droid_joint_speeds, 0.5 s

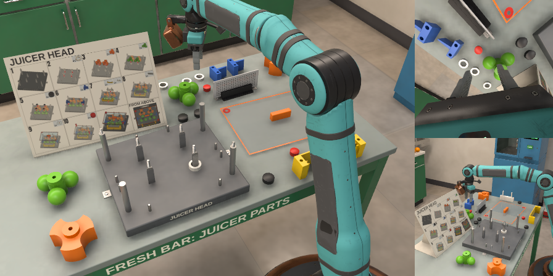R joints -4 17 80 0 84 -52, 826 57 132, -1 0 -100, -83 56 0, 57. Base. Camera -253 559 884, 66 -32 -68, -45 -89 -1

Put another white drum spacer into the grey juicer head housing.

[0.08, 0.22, -0.05, 0.00, -0.16, -0.18, 0.48, 0.000, 0.000, 0.000]
